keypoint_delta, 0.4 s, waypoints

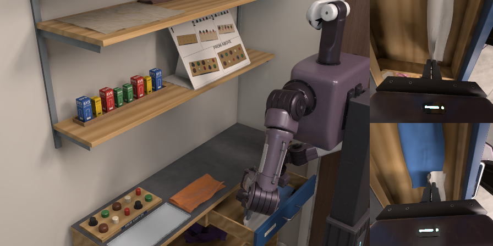R 375 1179 1618, -10 99 9, 75 13 -64, 2. L 246 1183 1462, -9 99 8, 75 12 -65, 3. Base. Camera 1966, -1 45 89, 100 1 0

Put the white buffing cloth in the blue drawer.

R489528512482494512474497518 L487529510475496522482492516 B500500500
